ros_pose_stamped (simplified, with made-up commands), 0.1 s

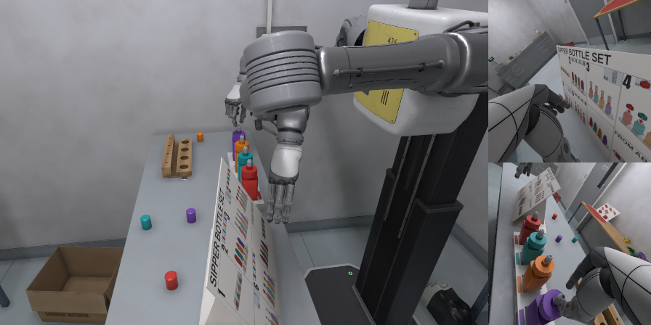R 437 -397 201, 0 2 -100, 71 71 1, 12, tips 15 30 134, 16 71 136, 7 46 77, -11 43 71. L 414 139 209, 0 0 -100, -35 -94 0, 104, tips 9 10 133, 25 -112 135, 6 -113 135, -11 -113 131. Base. Camera 594 745 696, -13 -85 -51, -99 15 1
right_pose: {position: {x: 0.4375, y: -0.3973, z: 0.2005}, orientation: {x: -0.384, y: -0.923, z: -0.008, w: 0.002}}
right_gripper: {position: 0.0115}
right_thumb: {thumb_x: 0.0152, thumb_y: 0.0305, thumb_z: 0.1342}
right_index: {index_x: 0.0163, index_y: 0.0708, index_z: 0.1357}
right_middle: {middle_x: 0.0070, middle_y: 0.0456, middle_z: 0.0769}
right_ring: {ring_x: -0.0106, ring_y: 0.0434, ring_z: 0.0706}
left_pose: {position: {x: 0.4144, y: 0.1385, z: 0.2085}, orientation: {x: 0.984, y: -0.179, z: -0.001, w: 0.001}}
left_gripper: {position: 0.1037}
left_thumb: {thumb_x: 0.0088, thumb_y: 0.0099, thumb_z: 0.1331}
left_index: {index_x: 0.0249, index_y: -0.1125, index_z: 0.1348}
left_middle: {middle_x: 0.0065, middle_y: -0.1126, middle_z: 0.1353}
left_ring: {ring_x: -0.0113, ring_y: -0.1132, ring_z: 0.1313}
base: {forward: 0.0000, left: 0.0000, turn_left: 0.000}

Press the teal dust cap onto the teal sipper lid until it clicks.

right_pose: {position: {x: 0.4379, y: -0.3971, z: 0.2203}, orientation: {x: -0.384, y: -0.923, z: -0.008, w: 0.003}}
right_gripper: {position: 0.0111}
right_thumb: {thumb_x: 0.0152, thumb_y: 0.0304, thumb_z: 0.1343}
right_index: {index_x: 0.0162, index_y: 0.0704, index_z: 0.1355}
right_middle: {middle_x: 0.0068, middle_y: 0.0462, middle_z: 0.0786}
right_ring: {ring_x: -0.0106, ring_y: 0.0434, ring_z: 0.0715}
left_pose: {position: {x: 0.4145, y: 0.1385, z: 0.2085}, orientation: {x: 0.984, y: -0.179, z: -0.001, w: 0.001}}
left_middle: {middle_x: 0.0065, middle_y: -0.1125, middle_z: 0.1353}
left_ring: {ring_x: -0.0114, ring_y: -0.1132, ring_z: 0.1313}
